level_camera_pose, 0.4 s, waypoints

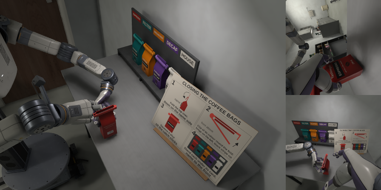R -214 581 497, -21 82 54, 94 1 35, 96, tips 15 -13 123, 24 104 125, 6 106 125, -10 40 66, -21 39 59. L -160 793 620, 47 41 -78, 86 0 51, 63, tips 16 -10 124, 24 -89 126, 6 -88 125, -10 -41 58, -21 -40 52. Base. Camera 891, 1 71 71, 100 -1 0
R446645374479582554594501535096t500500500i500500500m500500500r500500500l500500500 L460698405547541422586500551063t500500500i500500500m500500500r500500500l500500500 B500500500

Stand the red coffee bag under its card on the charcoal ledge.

Ri500502500r500500499l500500499 L461689421559541430577500564047t500477497i499511500m500511498r499499499l500499499
